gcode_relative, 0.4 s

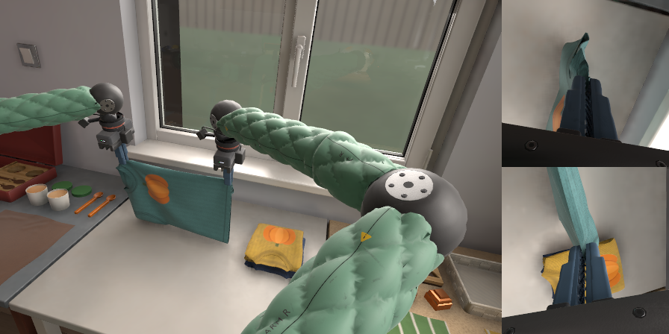R 865 -216 237, 20 0 -98, 98 -5 20, 4. L 882 134 236, 20 0 -98, 98 -5 20, 3. Base. Camera 104 -405 686, 88 15 -46, 20 -98 7

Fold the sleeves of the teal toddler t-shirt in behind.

T1 G91 G1 X-5.2 Y0.2 Z-5.2 A0.0 B-0.4 C0.0 S4.3
T2 G91 G1 X-5.1 Y0.2 Z-5.2 A-0.3 B-0.3 C0.2 S3.8
